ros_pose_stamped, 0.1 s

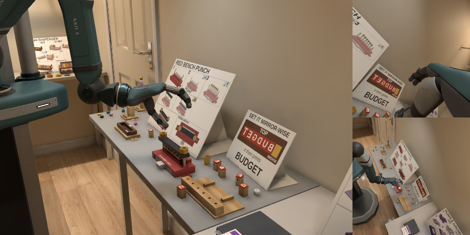R 440 346 193, 51 45 -73, 56 47 68, 72, tips 15 3 124, 24 91 126, 7 91 126. Base. Camera 1037 -275 474, -66 68 -32, 73 68 -3
pose: {position: {x: 0.4399, y: 0.3464, z: 0.1928}, orientation: {x: 0.390, y: 0.845, z: 0.333, w: 0.150}}
gripper: {position: 0.0724}
thumb: {thumb_x: 0.0148, thumb_y: 0.0032, thumb_z: 0.1241}
index: {index_x: 0.0237, index_y: 0.0906, index_z: 0.1255}
middle: {middle_x: 0.0066, middle_y: 0.0905, middle_z: 0.1255}
base: {forward: 0.0000, left: 0.0000, turn_left: 0.000}

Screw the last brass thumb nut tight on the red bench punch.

finished: true
